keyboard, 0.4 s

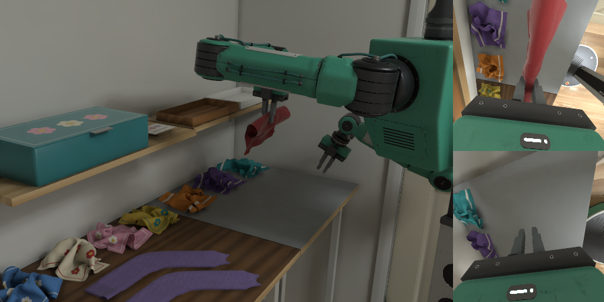R 387 599 1746, -36 91 21, 79 41 -45, 16. L 150 372 1582, -6 100 4, 87 7 -49, 15. Base. Camera 689, 1 30 96, 100 -3 0

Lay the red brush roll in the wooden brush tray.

L> a17 r47 s15 i1 j1 x5
